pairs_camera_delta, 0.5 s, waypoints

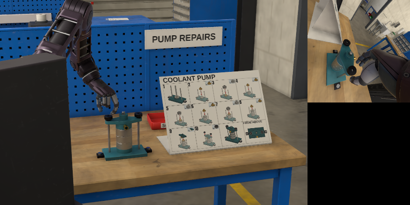R -169 28 1713, 0 95 30, 89 14 -44, 40, tips 13 13 104, 20 65 105, 5 65 105, -8 34 56, -18 33 50. Base. Camera 712, 0 -96 -30

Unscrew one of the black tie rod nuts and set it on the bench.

position x=+5 y=+13 z=+4 grip=-2 thumb thumb_x=+0 thumb_y=+3 thumb_z=+0 index index_x=+0 index_y=-3 index_z=+0 middle middle_x=+0 middle_y=-2 middle_z=+0 ring ring_x=+0 ring_y=+0 ring_z=-1 little little_x=+1 little_y=+0 little_z=-1 | base forward=+0 left=+0 turn_left=+0.0
